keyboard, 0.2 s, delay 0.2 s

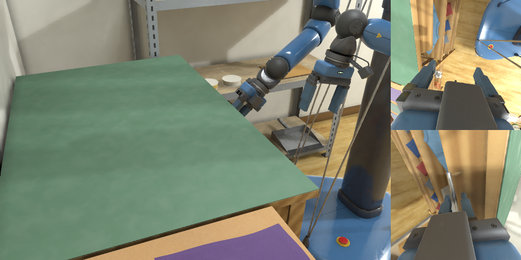R 115 589 1088, -67 70 -24, -66 -71 -23, 26. L 332 450 889, -23 97 -8, 91 24 34, 94. Base. Camera 1312, -1 50 86, 100 2 0

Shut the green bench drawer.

R> d14 r19 w9 i1 l3 z16
